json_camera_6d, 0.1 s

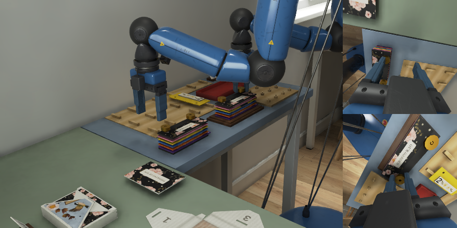R 233 -89 1311, 6 92 38, -100 7 -2, 26. L -57 -5 1087, 6 92 38, -71 -23 66, 75. Base. Camera 504, -6 -92 -38
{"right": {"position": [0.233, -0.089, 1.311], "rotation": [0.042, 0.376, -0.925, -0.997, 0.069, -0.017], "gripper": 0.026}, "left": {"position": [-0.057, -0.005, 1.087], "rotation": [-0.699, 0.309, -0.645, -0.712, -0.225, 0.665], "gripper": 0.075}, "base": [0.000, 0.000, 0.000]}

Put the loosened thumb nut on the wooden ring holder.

{"right": {"position": [0.233, -0.088, 1.311], "rotation": [0.490, 0.304, -0.817, -0.870, 0.233, -0.435], "gripper": 0.000}, "left": {"position": [-0.057, -0.005, 1.087], "rotation": [-0.699, 0.309, -0.645, -0.712, -0.225, 0.665], "gripper": 0.075}, "base": [0.000, 0.000, 0.000]}
